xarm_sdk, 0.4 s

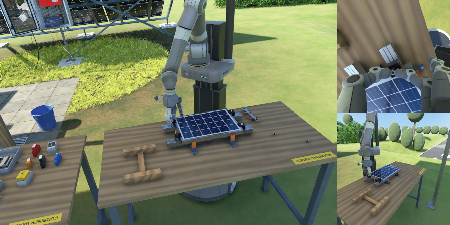R 454 33 87, 7 3 -100, -96 -26 -8, 8, tips 0 -18 157, 30 98 175, 0 13 160, -30 98 176. Base. Camera 1420 777 869, -67 -53 -51, -58 81 -9
arm.set_servo_cartesian([453.7, 32.5, 87.0, -175.5, 0.4, -74.8])
arm.set_gripper_position(42)
arm.move_thumb(0.0, -18.2, 157.5)
arm.move_index(30.3, 98.1, 175.4)
arm.move_middle(0.0, 12.7, 159.6)
arm.move_ring(-30.3, 97.8, 175.7)
base.move(0.0, 0.0, 0.0)

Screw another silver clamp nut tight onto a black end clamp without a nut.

arm.set_servo_cartesian([454.0, 32.6, 86.2, -177.8, 0.2, -69.6])
arm.set_gripper_position(25)
arm.move_thumb(0.0, -18.2, 157.0)
arm.move_middle(0.0, 12.2, 159.1)
base.move(-0.1, 0.0, 0.0)
